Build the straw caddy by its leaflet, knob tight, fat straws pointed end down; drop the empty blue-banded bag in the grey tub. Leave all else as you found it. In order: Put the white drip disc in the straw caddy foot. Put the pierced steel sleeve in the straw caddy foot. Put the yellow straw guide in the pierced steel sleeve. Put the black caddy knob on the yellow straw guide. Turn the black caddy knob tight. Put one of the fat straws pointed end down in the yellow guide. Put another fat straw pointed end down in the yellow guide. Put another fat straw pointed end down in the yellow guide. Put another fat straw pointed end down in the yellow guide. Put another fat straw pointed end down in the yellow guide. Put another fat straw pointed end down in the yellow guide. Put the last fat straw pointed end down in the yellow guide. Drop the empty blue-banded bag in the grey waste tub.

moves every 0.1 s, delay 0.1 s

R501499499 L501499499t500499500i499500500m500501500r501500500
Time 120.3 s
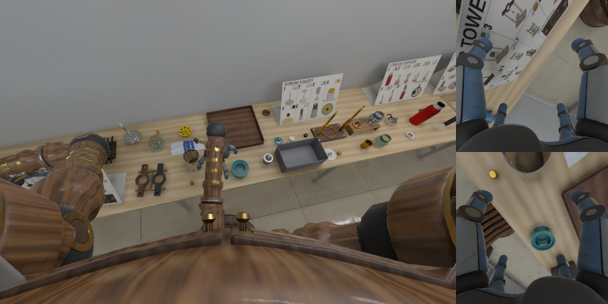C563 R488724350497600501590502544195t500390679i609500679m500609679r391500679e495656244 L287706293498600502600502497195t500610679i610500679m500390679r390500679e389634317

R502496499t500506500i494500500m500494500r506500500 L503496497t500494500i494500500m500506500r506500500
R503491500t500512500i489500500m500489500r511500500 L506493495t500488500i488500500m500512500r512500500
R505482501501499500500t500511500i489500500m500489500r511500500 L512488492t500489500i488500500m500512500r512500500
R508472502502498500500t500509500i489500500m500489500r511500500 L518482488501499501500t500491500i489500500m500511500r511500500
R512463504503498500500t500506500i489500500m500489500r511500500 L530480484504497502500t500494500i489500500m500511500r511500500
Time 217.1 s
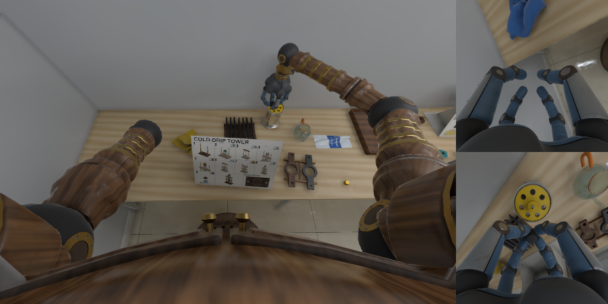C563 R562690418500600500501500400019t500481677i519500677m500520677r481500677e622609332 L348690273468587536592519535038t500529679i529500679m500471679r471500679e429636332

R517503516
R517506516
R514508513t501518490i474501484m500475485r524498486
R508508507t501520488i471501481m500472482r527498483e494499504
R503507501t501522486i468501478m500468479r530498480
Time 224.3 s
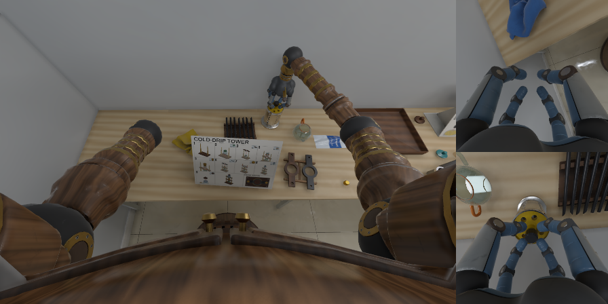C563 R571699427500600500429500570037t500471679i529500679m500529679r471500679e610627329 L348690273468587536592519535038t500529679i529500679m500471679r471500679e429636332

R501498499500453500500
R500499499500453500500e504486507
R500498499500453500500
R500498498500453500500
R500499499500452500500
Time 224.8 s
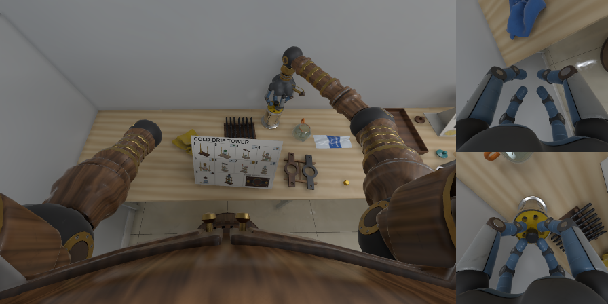C563 R571699426501600500401501485037t500471679i529500679m500529679r471500679e615619332 L348690273468587536592519535038t500529679i529500679m500471679r471500679e429636332

R500499499499452500500e501487506
R500499499499453500500
R500499499500453500500
R500499499500452500500
R500498499500452501500e503478509
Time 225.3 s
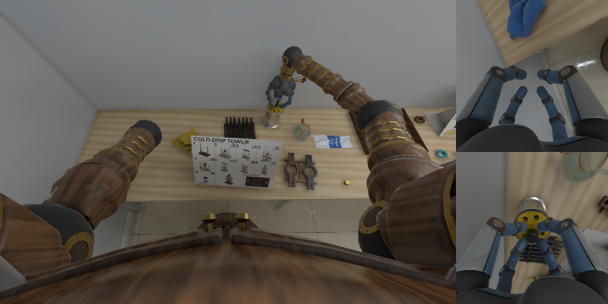C563 R571699427501600500453500412037t500471679i529500679m500529679r471500679e617614333 L348690273468587536592519535038t500529679i529500679m500471679r471500679e429636332

R500499498500457501500e505465514
R501498499500476500500
R500498499500493500500
hold
hold
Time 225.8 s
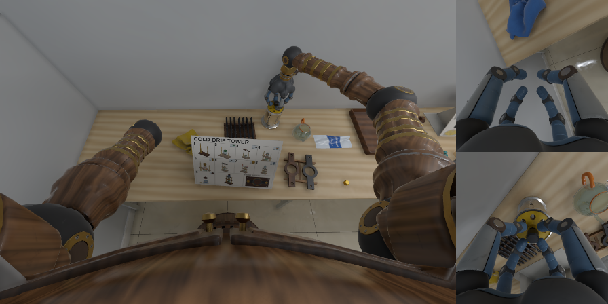C563 R571699427501600500502500400037t500471679i529500679m500529679r471500679e619604337 L348690273468587536592519535038t500529679i529500679m500471679r471500679e429636332

Rt500503500i497500500m500497500r504500500
Rt500509500i491500500m500491500r509500500
Rt500512500i488500500m500488500r512500500
Rt500507500i494500500m500494500r506500500
Rt500506496i489500494m500489494r511500494
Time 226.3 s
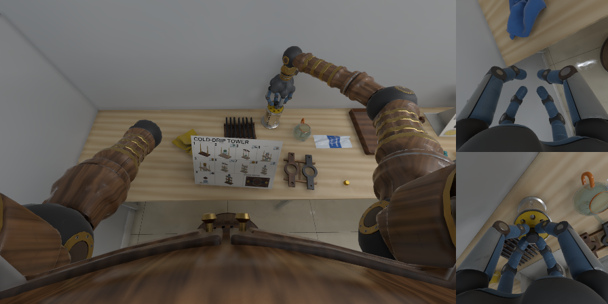C563 R571698427500600500501500400023t500480680i522500680m500522680r479500680e619604337 L348690273468587536592519535038t500529679i529500679m500471679r471500679e429636332

Rt500516489i476500483m500475483r524500483
Rt500524482i464500473m500464473r536500473
Rt500521486i468501478m500468478r531500478
R500498499501505500500t500516490i475501485m500475484r524500485
R500498499501523500500t500516491m500475485
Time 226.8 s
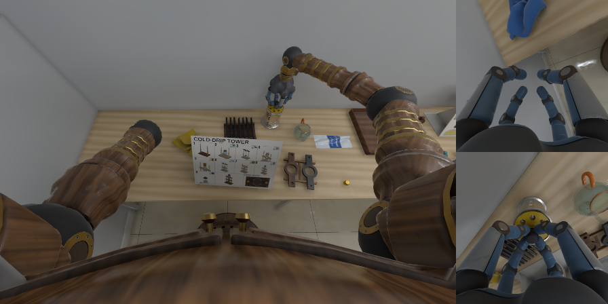C563 R571699426500600500500500400019t500481677i520500678m500520678r481500678e619604337 L348690273468587536592519535038t500529679i529500679m500471679r471500679e429636332

R500498499500540500500
R500499499500546500500t500518489i472500482m500472482r527500483
R500500499500548500500t500522486i468500478m500467477r532500478
R500500499500548500500t500523485i466500476m500466476r534500477
R499499499501548500500e495508499
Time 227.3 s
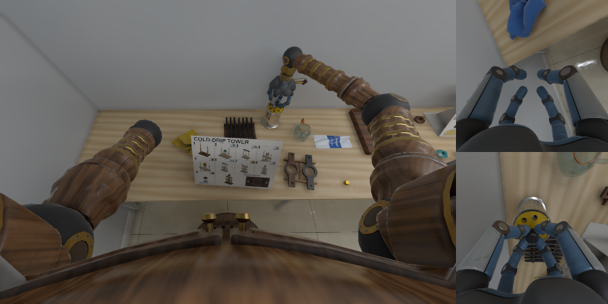C563 R571699426500600500429500430019t500481677i520500678m500520678r481500678e618609335 L348690273468587536592519535038t500529679i529500679m500471679r471500679e429636332

R499499499501548500500
R499499499500547500500
R499499499500547500500e493508500
R499499499500548500500
R499499499500548500500
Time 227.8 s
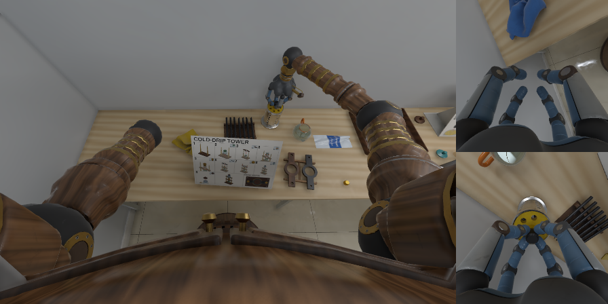C563 R571699427500600500401500515019t500481677i520499678m500520678r481500678e617614333 L348690273468587536592519535038t500529679i529500679m500471679r471500679e429636332

R499499499500547500500e493508499
R499499499500547500500
R499499499500548500500
R499499499501548500500e492510499
R499499499501548500500
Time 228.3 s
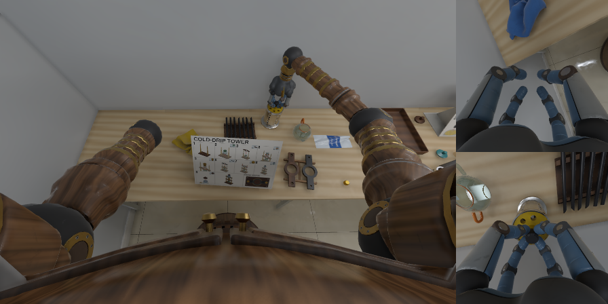C563 R571699426500600500453500588019t500481677i520499678m500519678r481499678e614620332 L348690273468587536592519535038t500529679i529500679m500471679r471500679e429636332

R499499499500547500500
R499499499500547500500e490509500
R499499499500548500500
R499499499501548500500
R499499499501549500500m502466476e490509499
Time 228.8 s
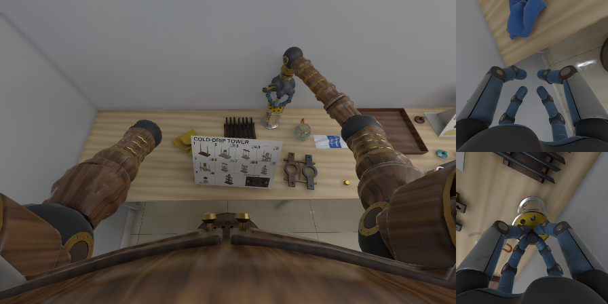C563 R571699426500600500543500590019t500481677i520499677m500520678r481499678e610626330 L348690273468587536592519535038t500529679i529500679m500471679r471500679e429636332

R499499499500550500500
R499499500500550500500
R499499499501545500500e490508500
R499499499501526500500
hold
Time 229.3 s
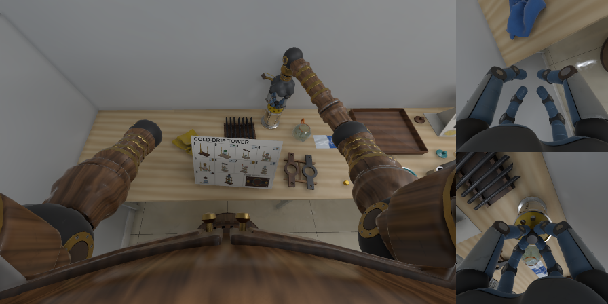C563 R571700426500600500597500524019t500481677i520499677m500520678r481500678e606632328 L348690273468587536592519535038t500529679i529500679m500471679r471500679e429636332

hold
Rt500522486i468500478m501467477r532501478
Rt500511494i483500491m501483491r516500491
Rt500499500i499500500m500499500r501500500
Ri501500500m500501500r499500500
Rt500499500i502500500m500501500r499500500
R500500499500500500500t500499499i502500499m500501499r499500499
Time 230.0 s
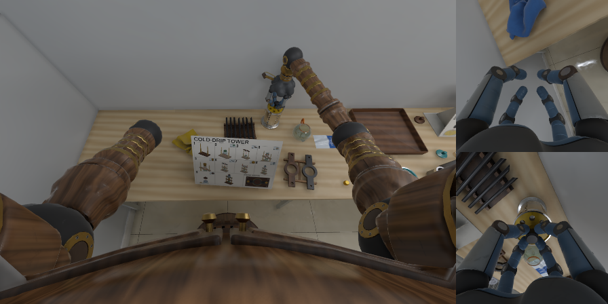C563 R571699427500600500598500522023t500479678i521500678m500522679r479500679e606633328 L348690273468587536592519535038t500529679i529500679m500471679r471500679e429636332

Rt500497499i503500499m501502499r498500499
R500499499t500493500i505500500m501506500r493500500
Rt500494501i505500501m501507500r492500500
Ri504500501m500505501r495500501
Rt500499501
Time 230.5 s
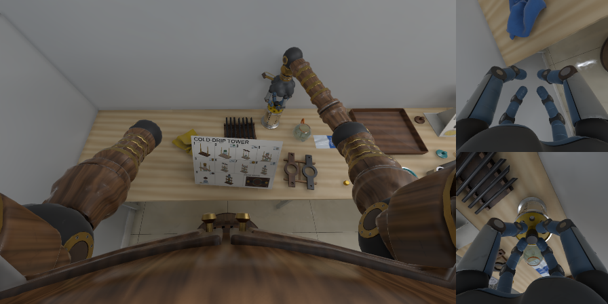C563 R571699426500600500598500522034t500473678i526500678m500527678r473500678e606633327 L348690273468587536592519535038t500529679i529500679m500471679r471500679e429636332

R500499499500486500500
R500499499500465500500
R501498499500454500500e507487507
R500498499500451500500
R501498499500450500500
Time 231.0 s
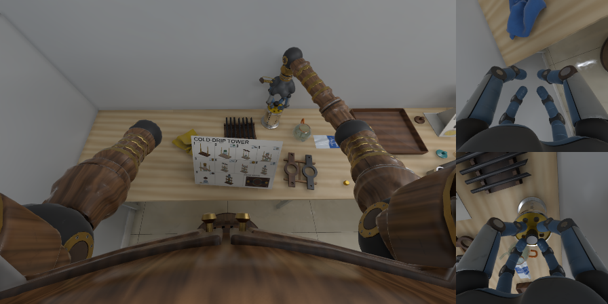C563 R571699426500600500578500562038t500472679i528500678m500529679r471500679e608630328 L348690273468587536592519535038t500529679i529500679m500471679r471500679e429636332

R501498499500451500500e510481508
R500498499500452500500
R500498499500453500500e505485507
R500499499499453500500
R501499499500453500500
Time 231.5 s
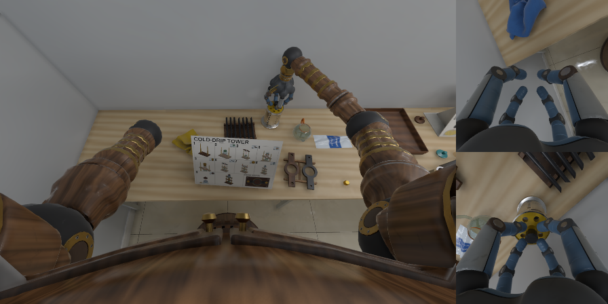C563 R571699426501600500495500600038t500472679i528500678m500529679r471500679e613622331 L348690273468587536592519535038t500529679i529500679m500471679r471500679e429636332

R500499499500453501500e503488506
R500499499500452500500
R500498499500452500500
R500499498499453500500e500489506
R500499499500453500500
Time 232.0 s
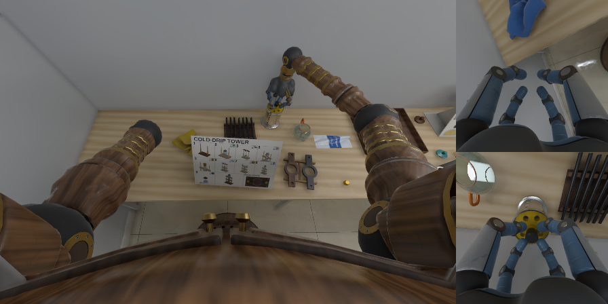C563 R571699427500600500417500556038t500472679i528500678m500529679r471500679e616616333 L348690273468587536592519535038t500529679i529500679m500471679r471500679e429636332

R500499499500452500500
R500499498500452500500e500489506
R500498499500453500500
R500498499500453500500
R500499499500452500500e498491506
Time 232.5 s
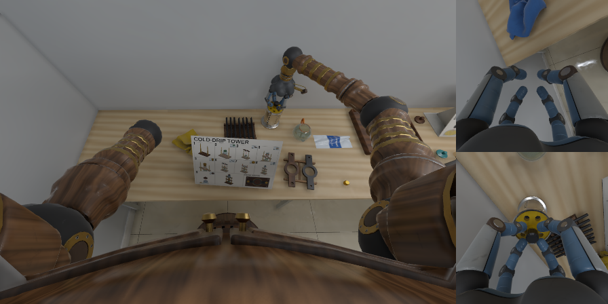C563 R571699427500600500406500467038t500472679i528500678m500529679r471500679e618610335 L348690273468587536592519535038t500529679i529500679m500471679r471500679e429636332

R500499499500452500500
R500499499500453500500
R500499498500453500500e498492505
R500498499500453500500e499488506
R500499499500465500500e498488506
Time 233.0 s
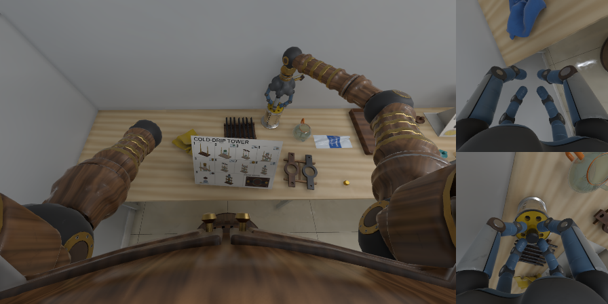C563 R571699427501600500470500405038t500472679i528500678m500529679r471500679e619606336 L348690273468587536592519535038t500529679i529500679m500471679r471500679e429636332

R500499499500485500500
hold
R500499498
hold
Rt500506500i495500500m500494500r506500500
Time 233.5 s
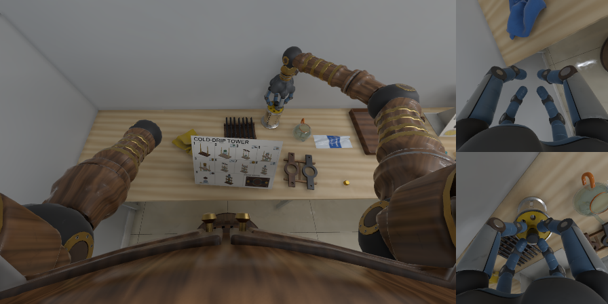C563 R571699427501600500501500400038t500472679i528500678m500529679r471500679e619602337 L348690273468587536592519535038t500529679i529500679m500471679r471500679e429636332

Rt500511500i489500500m500489500r511500500
Rt500512500i489500500m500488500r512500500
Rt500501499i498500499m500497499r503500499
Rt500507494i488500492m500487491r512500492
Rt500517487i474500482m500473481r526500482
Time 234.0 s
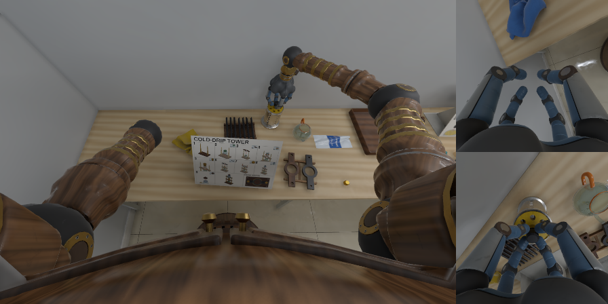C563 R571699427501600500501500400024t500479680i522500680m500523681r478500680e619602337 L348690273468587536592519535038t500529679i529500679m500471679r471500679e429636332

Rt500525483i465501474m500464474r535500474
Rt500524485i466501476m500466476r534501476
R500497499500513500500t500523486i467500477r533501477e495507500
R500498499500533500500t500522486i468499478
R500498499501545500500i468498478m502466477
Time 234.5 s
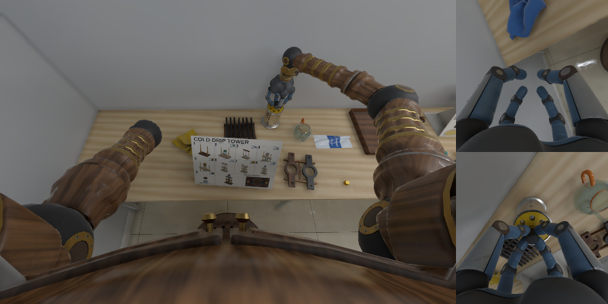C563 R571699426500600500493500400020t500481677i520501677m499521677r480499677e619604337 L348690273468587536592519535038t500529679i529500679m500471679r471500679e429636331

R499499499501547500500
R499499499500547500500e494507501
R499499499500548500500
R499499499500548500500
R499499499500548500500e494507500
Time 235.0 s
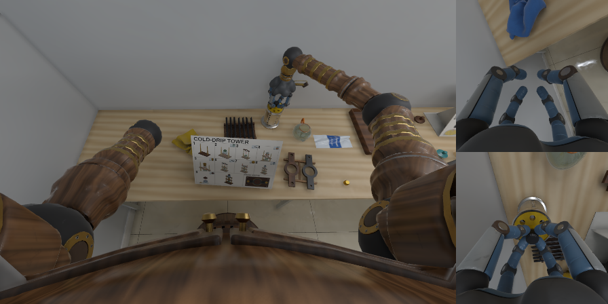C563 R571699427500600500417500444020t500481677i520500677m499521677r480499677e618609335 L348690273468587536592519535038t500529679i529500679m500471679r471500679e429636332

R499499499500548500500
R499499499500547500500
R499499499500547500500i468498478m502466477r533502477e493508500
R499499499500548500500
R499499500500548500500
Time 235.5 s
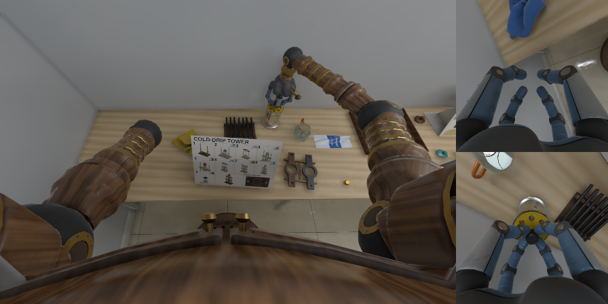C563 R571699426500600500405500533020t500481677i520500677m499520677r480499677e617614333 L348690273468587536592519535038t500529679i529500679m500471679r471500679e429636332

R499499500500547500500e491509500
R499499499500547500500
R499499499501548500500
R499499500501548500500e492509500
R499498500500548500500
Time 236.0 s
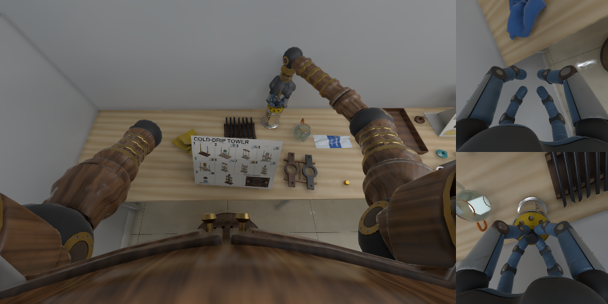C563 R571699426500600500470500595020t500481677i520500677m499520677r480499677e614621331 L348690273468587536592519535038t500529679i529500679m500471679r471500679e429636332

R500499500500548500500
R500499499500547500500e491509499
R500499499501547500500i468497478m503467477r533503477
R500498500501548500500
R500498500500548500500e489508500
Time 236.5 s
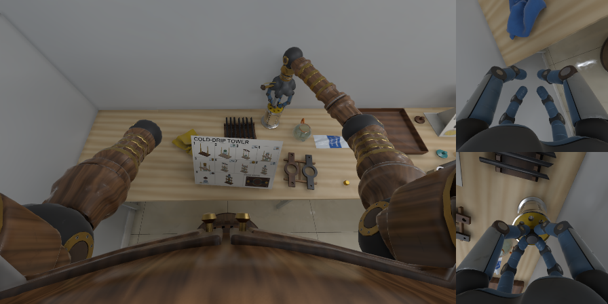C563 R571700426500600500558500581020t500481677i520500677m499520677r480499677e611626329 L348690273468587536592519535038t500529679i529500679m500471679r471500679e429636332

R500499499500549499500
R500498500501538499500
R500498499501518500500
hold
hold
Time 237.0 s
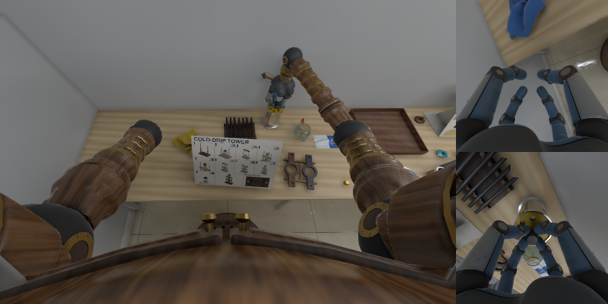C563 R571700426500600500598500522020t500481677i520500677m500520677r480500677e607632328 L348690273468587536592519535038t500529679i529500679m500471679r471500679e429636332

Rt500517490i475498485m503474484r526502484
Rt500506497i491499496m501491496r509501496
Rt500499500i501500500m500501500r499500500
Rt500499500
Rt500499499i501500499m500501499r499501499
Rt500499499i502500499m500502499r499501499
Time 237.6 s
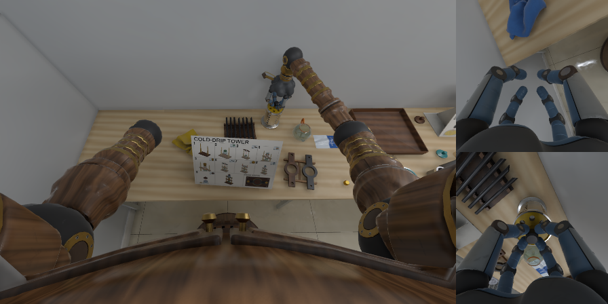C563 R571699427500600500598500522025t500478678i522500677m499522678r477499678e607632328 L348690273468587536592519535038t500529679i529500679m500471679r471500679e429636332

Rt500497499i503500499m500503499r497501499
R500499499i503500500
Rr498500500
Rt500498501i502500501m501502501r497500501
R500499499500496500500t500497502i503500502m501503502
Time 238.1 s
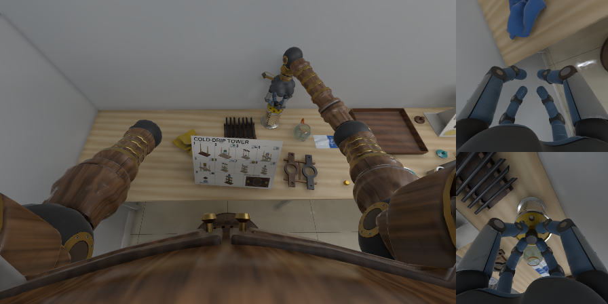C563 R571699427500600500598500522031t500475677i525500677m499525677r475500677e606632328 L348690273468587536592519535038t500529679i529500679m500471679r471500679e429636332

R500499499500478500500i503500502r497500502e503491506
R500499499500460500500t500498501i503500501m500502501r498500501
R501498499500453500500e507486507
R501498498500452500500t500499500m500501500e510481508
R501497499500452500500
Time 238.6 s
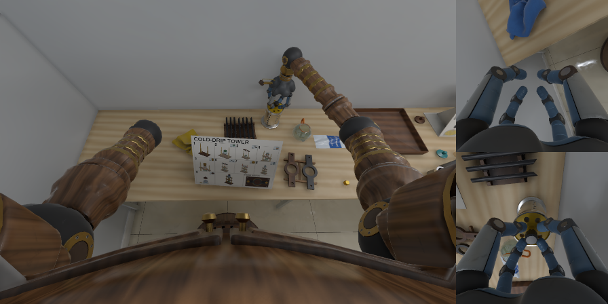C563 R571699427500600500567499574036t500472679i528500678m500528679r472500679e610628329 L348690273468587536592519535038t500529679i529500679m500471679r471500679e429636332

R500498499500452500500e505485507
R500499498499453500500
R501498499499453500500
R500499499500452501500e503488506
R500499499500452501500
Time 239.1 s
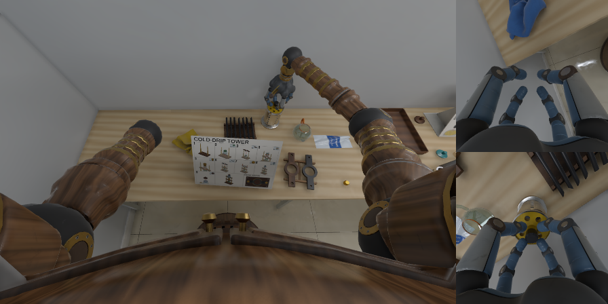C563 R571699427501600500480500598037t500472679i529500678m500529679r471500679e614620331 L348690273468587536592519535038t500529679i529500679m500471679r471500679e429636332

R501499499500453500500
R500499499500453500500e501489506
R500499498500453500500
R500498499500452500500
R499499499500452500500e499489507
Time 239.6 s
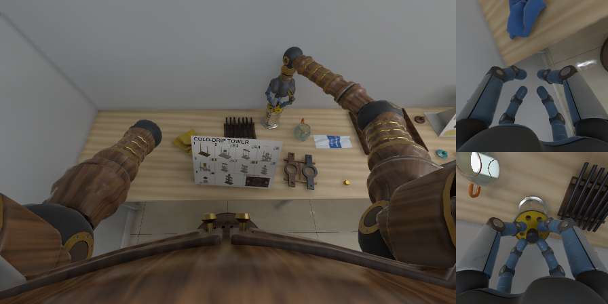C563 R571699427500600500410500543037t500472679i529500678m500529679r471500679e617614333 L348690273468587536592519535038t500529679i529500679m500471679r471500679e429636332

R500499499500453500500
R500498499500453500500
R500499498500452500500e498491505
R500499498500452500500
R500498499500453500500
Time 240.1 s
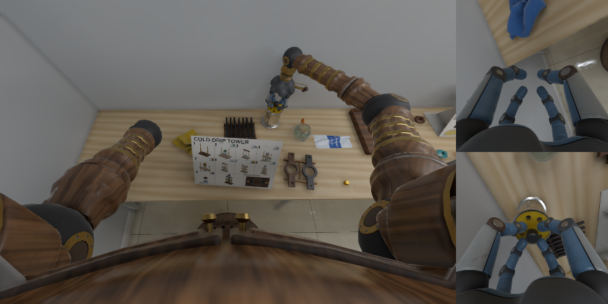C563 R571699427500600500412500453037t500472679i529500678m500529679r471500679e618609335 L348690273468587536592519535038t500529679i529500679m500471679r471500679e429637332

R500499499500453500500e498492506
R500499499500453500500
R500499499500453500500
R500499499500455500500e497493504
R500498499500471500500
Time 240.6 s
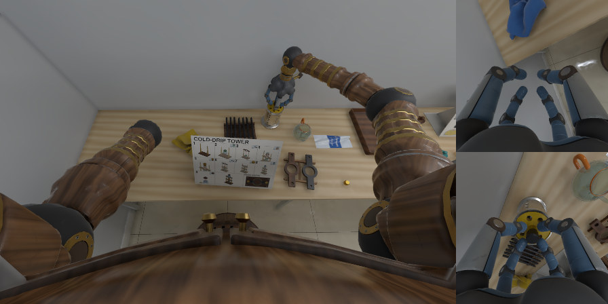C563 R571699427500600500483500401037t500472679i529500678m500529679r471500679e619605336 L348690273468587536592519535038t500529679i529500679m500471679r471500679e429636332

R500498499500490500500
hold
hold
Rt500504500i496500500m500496500r504500500
Rt500509500i491500500m500491500r510500500
Rt500511500i489500500m500489500r512500500
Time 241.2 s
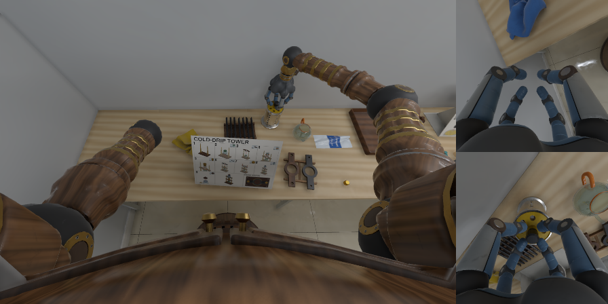C563 R571699427500600500501500400034t500474679i527500679m500527679r473500679e619603337 L348690273468587536592519535038t500529679i529500679m500471679r471500679e429636332

Rr508500500
Rt500503497i494500496m500492495r507500495
Rt500513490i480500486m500478485r522500485
Rt500520485i470500478m500468477r531501477
Rt500516490i477501485m499475484r524501484
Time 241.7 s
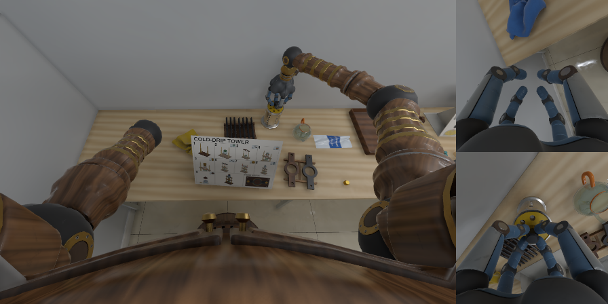C563 R571699427500600500500500400022t500480677i521499678m500522678r479499678e619603337 L348690273468587536592519535038t500529679i529500679m500471679r471500679e429636332

R500498499501507500500t500514491
R500498499501526500500t500514492e496511498
R500498499500542500500
R500499499500547500500t500515491i476502485m498474484r525501484
R500499499501548500500t500519488i471503481m498469479r530501480e496507499
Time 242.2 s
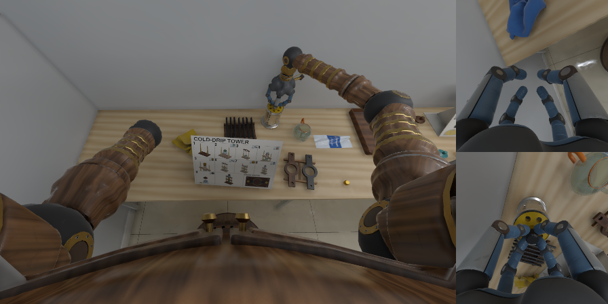C563 R571699427500600500456500410022t500480677i520498677m501522678r480500677e618607336 L348690273468587536592519535038t500529679i529500679m500471679r471500679e429636332

R500499499501548500500t500521486i468503478m498466476r533500477
R500499499500548500500
R500499499500547500500m497466476e493508501
R499499499500547500500i468504478
R499499499500548500500
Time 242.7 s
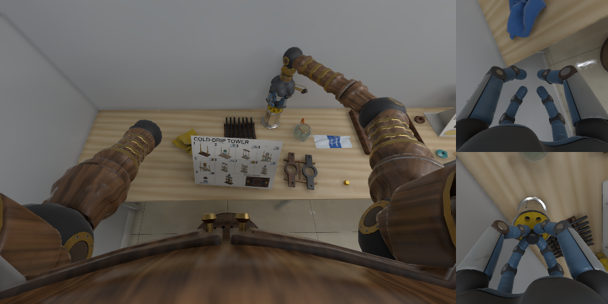C563 R571700427500600500402500481021t500481676i520498677m502521677r480501677e618612334 L348690273468587536592519535038t500529679i529500679m500471679r471500679e429636332

R499499499500548500500e493508500
R499499500501547499500i468506478m496466477r532498478
R499499500501547499500
R500499499500548500500e492509499
R500499499500548500500
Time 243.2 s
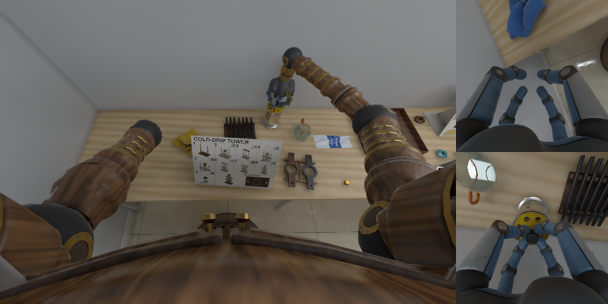C563 R571700427500600500426500568021t500481677i520498677m502521677r480500677e615617332 L348690273468587536592519535038t500529679i529500679m500471679r471500679e429636332

R500499500501548500500
R500499500501548500500e493509499
R500499500500547500500i468507478m495467477
R500499499500547500500
R500499499500548500500e491509499
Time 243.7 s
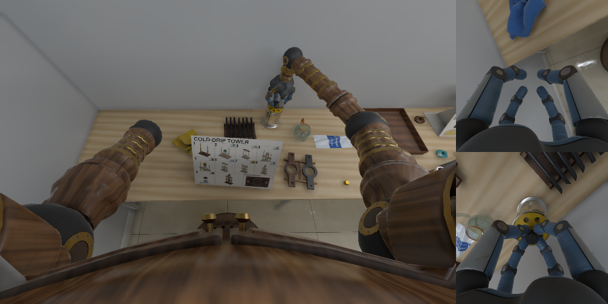C563 R571700427500600500510500599021t500481677i520498677m501521677r480500677e612623331 L348690273468587536592519535038t500529679i529500679m500471679r471500679e429636332

R500499500500548499500
R500499500500547499500
R500499499501548500500e490510499
R501499499501549500500
R501499500500543500500
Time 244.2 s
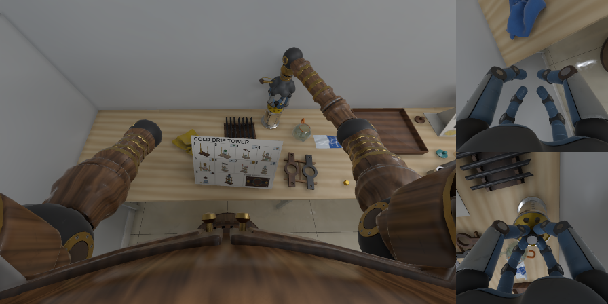C563 R571700427500600500586500551021t500481677i520498677m501521677r480500677e608629329 L348690273468587536592519535038t500529679i529500679m500471679r471500679e429636332

R501499499500524499500i468507477r532498477
hold
hold
Rt500519489i471503481m497469479r530499480
Rt500509495i486503492m498485492r514500492
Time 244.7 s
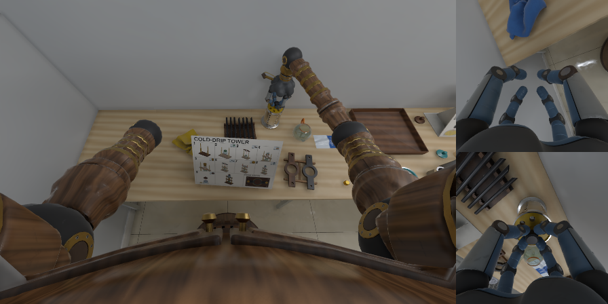C563 R571700427501600500598500522021t500481677i520499677m500521677r480499677e605632328 L348690273468587536592519535038t500529679i529500679m500471679r471500679e430636332

Rt500499500i500500501m501500500r500501500
Ri501500500m500501500r499500500
R501499499500500500500t500499500i502500500m500502500r499500500
Rt500499499i502501499m500502499r499500499
Rt500497499i503501499m500504499r497501499
Rm500503500
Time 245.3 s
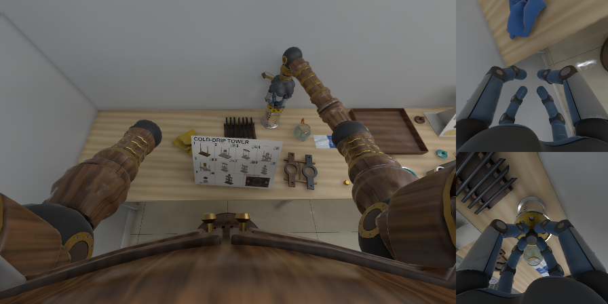C563 R571699427501600500598500522027t500477677i522498677m500523678r477498678e605632328 L348690273468587536592519535038t500529679i529500679m500471679r471500679e429636332

hold
Rr498500500
R500499498500499500500t500498501i503501501m500502501r498500501
R500499498500484500500t500497502i504501502m500502501r497500501e503493503
R500498499500464500500t500497502m500503501
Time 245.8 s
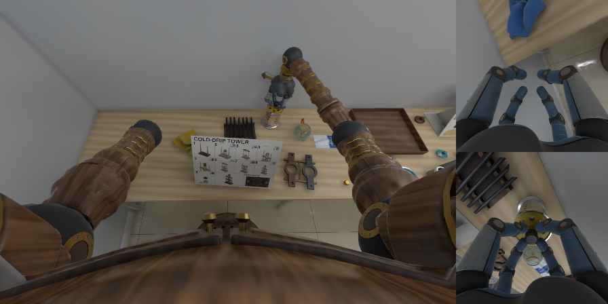C563 R571700427501600500597500526033t500474677i526499677m500527678r473499678e605632328 L348690273468587536592519535038t500529679i529500679m500471679r471500679e429636332

R501498500500454500500t500498501
R501498499500452501500e508487506
R500498498500452501500t500499500e510483507
R501498499500452500500e509481508
R500499499500452500500i501500500
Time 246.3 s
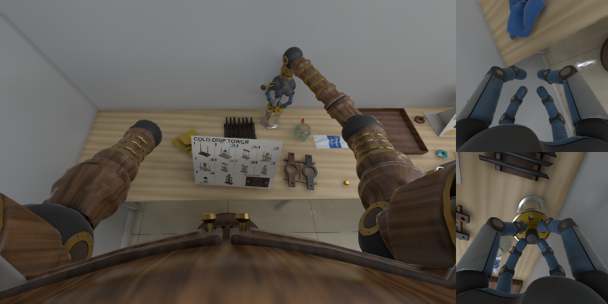C563 R571699427500600500541500591038t500471678i528500678m500529679r471499678e611626329 L348690273468587536592519535038t500529679i529500679m500471679r471500679e429637332

R500499499500453500500
R500498499500453500500e503487507
R500499498499452500500
R500498499499452500500
R500499499500453501500e502488507
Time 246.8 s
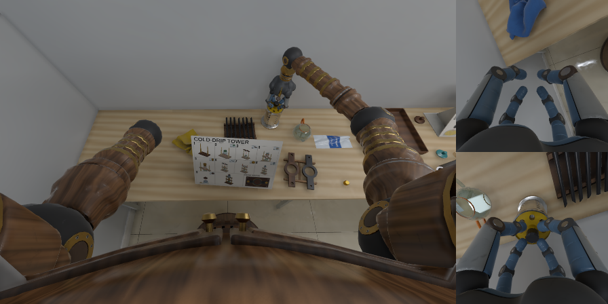C563 R571699427501600500451500587039t500471678i529500678m500529679r471499678e615619332 L348690273468587536592519535038t500529679i529500679m500471679r471500679e429636332

R500499499500453501500
R500499498500452500500
R500499499500452500500e500489506
R500498499500453500500
R500498499500453500500
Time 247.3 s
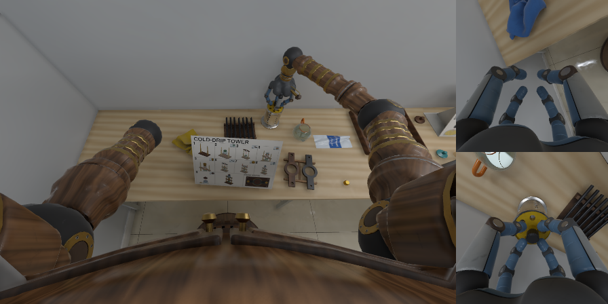C563 R571699427500600500401500513039t500471678i529500678m500529679r471499678e617613334 L348690273468587536592519535038t500529679i529500679m500471679r471500679e429636332

R500499499500453500500e499490505
R500499498500452500500
R500499498500452500500
R500499499500453500500e498492505
R500499499500453500500
